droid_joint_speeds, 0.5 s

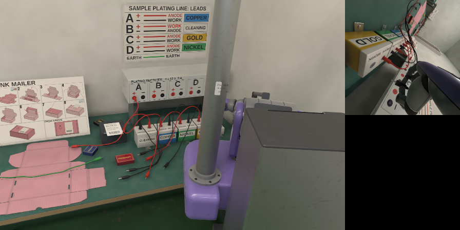R joints 11 68 85 88 -71 163, 698 78 177, 90 40 -16, -41 91 -4, 0, tips 17 37 104, 20 57 103, 7 33 70, -8 29 64, -17 31 56. Torso joints 689. Base. Camera -673 276 819, 88 -1 -47, 2 -100 5

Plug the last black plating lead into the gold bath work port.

[0.00, -0.01, 0.003, 0.03, 0.00, 0.00, 1.00, 0.000, 0.000, 0.000, 0.000, 0.000, 0.000, 0.000, 0.000, 0.000, 0.000, 0.000, 0.000, 0.000, 0.000, 0.000, 0.000, 0.000, 0.000, 0.000]
